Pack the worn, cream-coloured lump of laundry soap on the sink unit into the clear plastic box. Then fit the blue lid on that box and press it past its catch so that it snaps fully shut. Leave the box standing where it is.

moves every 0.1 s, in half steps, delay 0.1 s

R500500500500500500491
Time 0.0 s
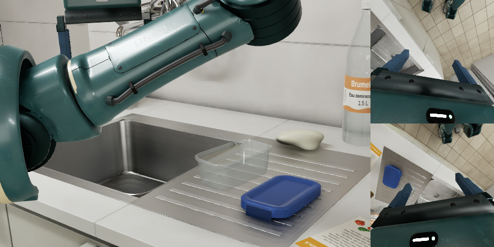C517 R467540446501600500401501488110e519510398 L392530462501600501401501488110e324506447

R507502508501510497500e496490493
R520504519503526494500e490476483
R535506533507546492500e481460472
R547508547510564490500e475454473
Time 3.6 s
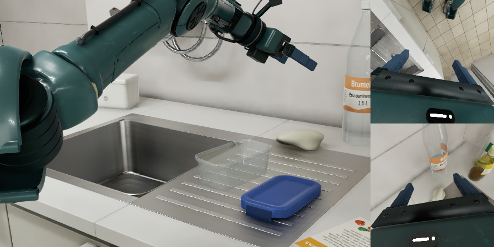C517 R559556537576556532539500408101e494513448 L392530462501600501401501488110e324506447

hold
R501504502 L500504500
R501514502e502516499 L500514500e500514500
R500528500e502530499 L500528500e500530500
R502544499e501538497 L500542500e500540500
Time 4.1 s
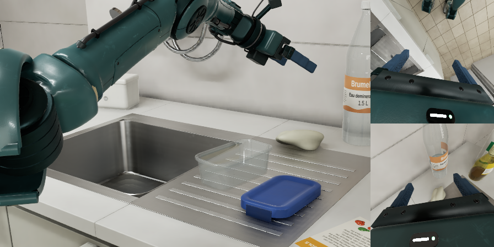C517 R559560537576556532539500408101e494516449 L392533462501600501401501488110e324509447

R500550500e500540500 L500550500e497544502
R500548500e500540500 L500546500e498542501
R500542500e500540500 L500540500e500540500
R500538500e502538499 L500538500e500540500
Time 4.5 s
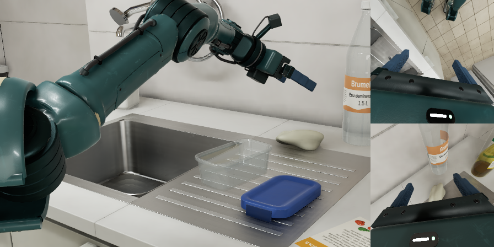C517 R560570537576556532539500408101e494525449 L392543462501600501401501488110e324518447

R500536500e501536497 L500536500e500538500
R500534500e499534498 L500534500e502536499
R500536500e499536498 L500536500e501536497
R500540500e500538500 L500540500e499538498
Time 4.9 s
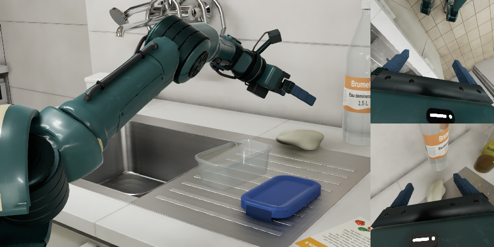C517 R560578537576556532539500408101e494533449 L392551462501600501401501488110e324526447

R500538500e500538500 L500538500e500538500
R500536500e499536498 L500536500e500538500
R500536500e501536497 L500536500e500538500
R500534500e501536497 L500534500e502536499
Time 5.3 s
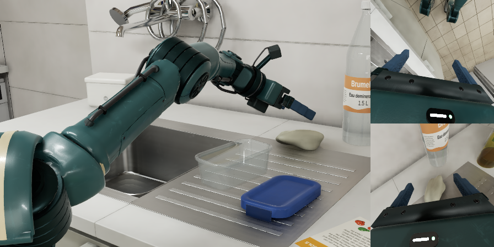C517 R560586537576556533539500408101e495541449 L392560462501600501401501488110e324535447

R500526500e499534498 L500526500e502532496
Re499520498 Le502518496
hold
R500498500
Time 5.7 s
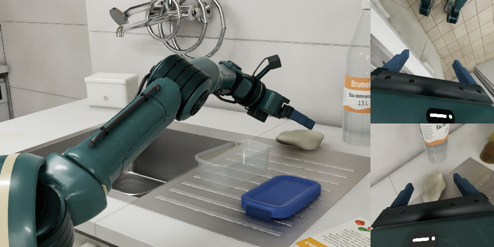C517 R559589537576556532539500408101e494546448 L392563462501600501401501488110e324539447

hold
hold
R502522503
R504544507500498500500
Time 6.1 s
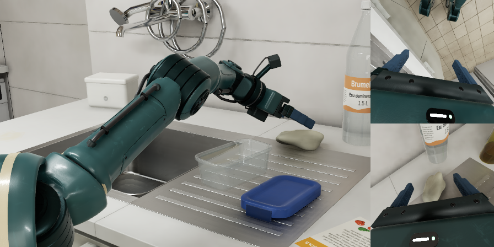C517 R560591537576556532539500408101e494547449 L392563462501600501401501488110e324539447

R504556507
R503552505501498502500
R502544503
R501534502
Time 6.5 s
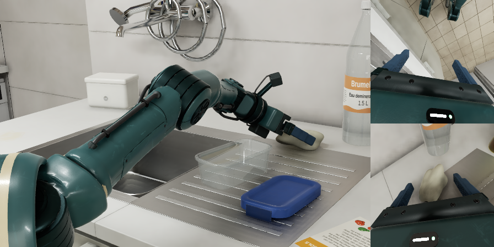C517 R560602538575556534540500408101e494552451 L392563462501600501401501488110e324539447

R500520500
hold
hold
hold
R500500500500500500460
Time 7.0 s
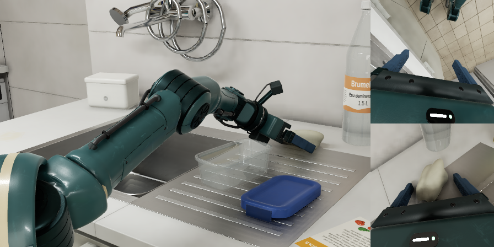C517 R560604538575556534540500408101e494553452 L392563462501600501401501488110e324539447

R500500500500500500460
R500500500500500500460
R500500500500500500460
R500500500500500500460
